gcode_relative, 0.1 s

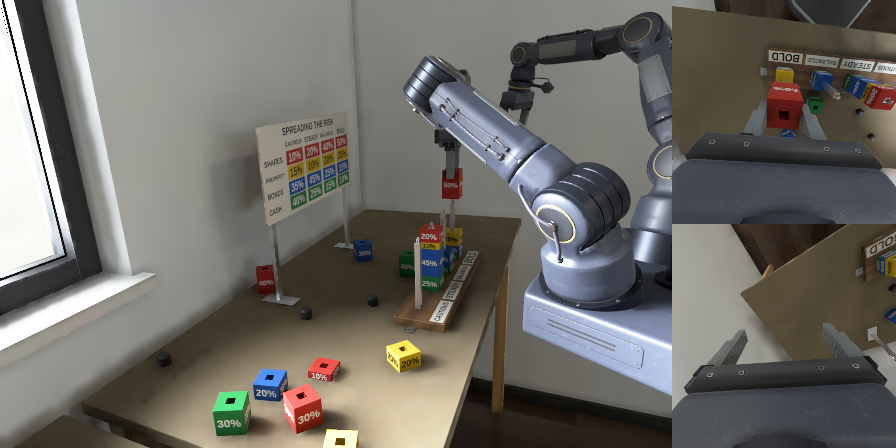R 578 -330 324, 17 2 -99, -11 99 0, 110. L 517 -7 256, 0 0 -100, -51 86 0, 44. Base. Camera -318 910 493, 80 -52 -29, -56 -83 -6

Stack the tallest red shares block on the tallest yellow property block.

T2 G91 G1 X-0.4 Y-0.2 Z-1.5 A0.0 B0.0 C0.0 S33.4
